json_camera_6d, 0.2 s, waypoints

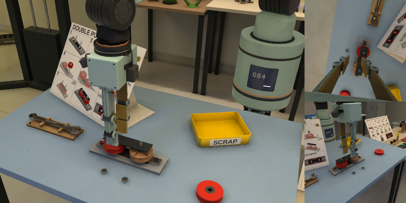R -98 83 868, -1 86 50, 34 -47 81, 52. Camera 635, 0 -86 -52
{"arm": {"position": [-0.098, 0.083, 0.868], "rotation": [-0.939, -0.185, 0.291, 0.344, -0.470, 0.813], "gripper": 0.052}}

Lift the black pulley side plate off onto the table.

{"arm": {"position": [-0.077, 0.074, 0.889], "rotation": [-0.910, -0.213, 0.355, 0.415, -0.467, 0.781], "gripper": 0.052}}
